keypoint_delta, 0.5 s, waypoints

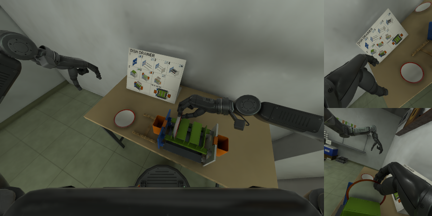R 84 389 249, -61 79 -5, -72 -52 46, 0, tips 15 39 124, 23 54 124, 6 55 124, -10 43 56, -21 40 52. L -342 337 401, 0 100 0, -57 0 -82, 84, tips 15 3 125, 23 -96 126, 7 -96 125, -10 -40 66, -21 -39 60. Base. Head 0 52. Camera 629, 0 81 59, 100 0 0

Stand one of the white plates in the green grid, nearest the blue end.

R500501500505503497497497503t500497500i500504500m500504500r500500499l500500501 L500500500497500496503500504t500500500i500500500r500500499l501500500 B500500500 E500499
